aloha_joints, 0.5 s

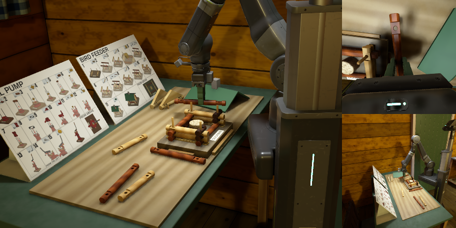R joints -57 40 108 0 32 -22, 327 290 92, 0 0 -100, 98 -19 0, 19. Torso joints 443. Base. Camera -1163 256 669, 92 10 -39, 8 -100 -6
[-0.992, 0.693, 1.883, 0.000, 0.563, -0.387, 0.17, 0.443, 0.000, 0.000, 0.000]

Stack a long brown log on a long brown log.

[-1.069, 0.572, 1.891, -0.004, 0.678, -0.695, 0.14, 0.443, 0.000, 0.000, 0.000]
